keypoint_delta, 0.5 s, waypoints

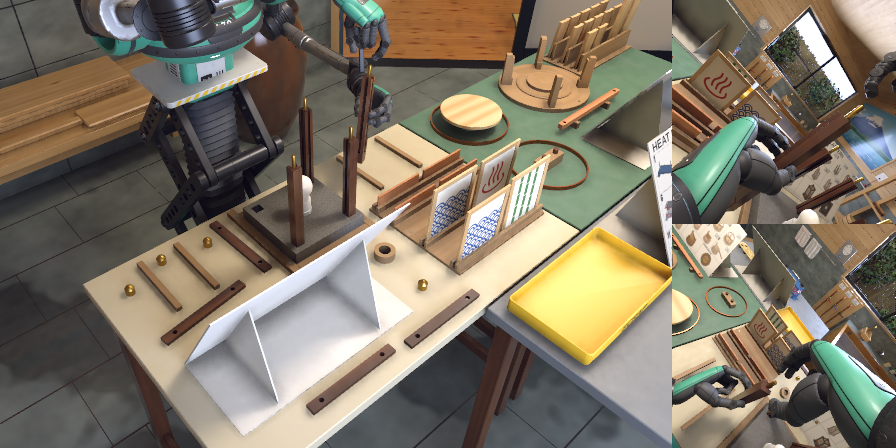R 66 611 1222, -1 100 0, 91 1 -42, 38, tips 15 21 124, 23 73 125, 6 73 126, -10 40 66, -21 39 59. L 70 775 1227, -43 0 -90, -90 -1 43, 16, tips 16 -33 124, 23 -65 125, 4 -64 124, -10 -40 66, -22 -39 59. Base. Camera 980, 0 67 74, 100 -1 0

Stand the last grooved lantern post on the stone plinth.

R515545489484495513491503508t500500500i500500500m500500500r500500500l500500500 L500500500512501494487500506t501485495i499506499m500507497r500500501l500501500
